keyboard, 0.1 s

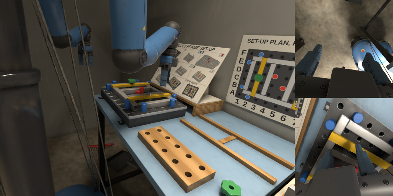R 98 181 736, 0 100 1, -30 1 -95, 51. L -410 199 1122, 0 100 0, 82 0 -58, 94. Base. Camera 331, 3 34 94, 100 -9 0

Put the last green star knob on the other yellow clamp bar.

R> d17 s23 q4
